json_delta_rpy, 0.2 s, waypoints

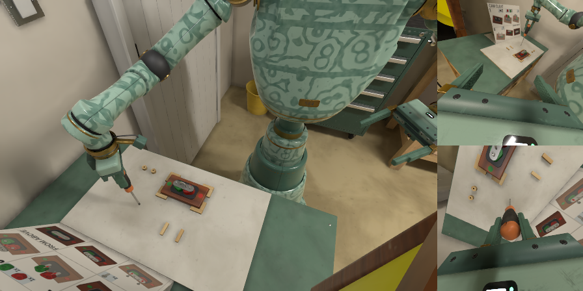R 427 -502 189, -1 0 -100, 86 51 -1, 33. L 303 143 306, 34 -86 -39, -92 -38 5, 110. Base. Camera 725 -185 709, -65 -11 -75, -15 99 -1

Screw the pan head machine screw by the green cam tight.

{"right": {"position": {"x": 0.2, "y": 0.3, "z": 19.6}, "rotation": {"roll": 0.1, "pitch": 0.3, "yaw": 13.6}, "grip": 0.22}, "left": {"position": {"x": -0.1, "y": 0.3, "z": 0.0}}}
